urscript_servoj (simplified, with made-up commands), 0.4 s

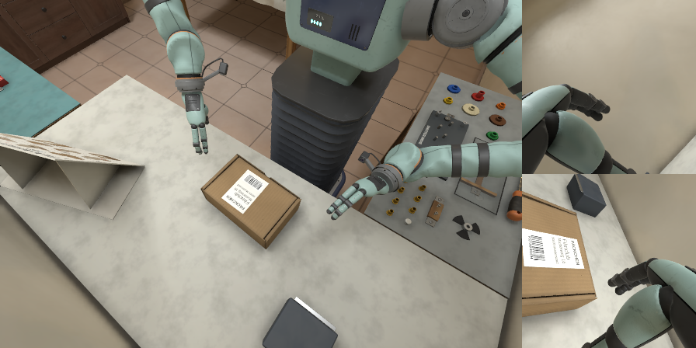R joints 120 59 -138 125 28 -24 107, 430 -146 187, 1 0 -100, 78 62 1, 81, tips 13 -9 104, 18 88 105, 3 88 106. L joints 32 79 -79 132 -46 -72 145, 413 229 183, 78 -24 -58, -55 17 -82, 81, tips 13 9 104, 18 -87 105, 3 -88 105. Torso joints 305. Base. Camera 660 216 684, -39 -31 -87, -59 80 -2
right: servoj([2.0889, 1.0267, -2.4063, 2.1857, 0.4868, -0.4185, 1.8695])
right: rq_move(0)
right: set_thumb([0.013, -0.009, 0.104])
right: set_index([0.018, 0.088, 0.105])
right: set_middle([0.003, 0.088, 0.106])
left: servoj([0.5650, 1.3842, -1.3731, 2.3033, -0.7987, -1.2509, 2.5332])
left: rq_move(0)
left: set_thumb([0.013, 0.009, 0.104])
left: set_index([0.018, -0.087, 0.105])
left: set_middle([0.003, -0.088, 0.105])
set_torso([0.305])
set_base([0.000, 0.000, 0.0000])

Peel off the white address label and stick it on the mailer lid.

right: servoj([2.1487, 1.0979, -2.5018, 2.1787, 0.4190, -0.2621, 1.7613])
right: set_thumb([0.012, -0.009, 0.104])
left: servoj([0.5666, 1.3834, -1.3724, 2.3019, -0.7962, -1.2499, 2.5322])
left: set_index([0.017, -0.087, 0.105])
left: set_middle([0.003, -0.088, 0.106])
set_base([0.000, 0.000, -0.0002])
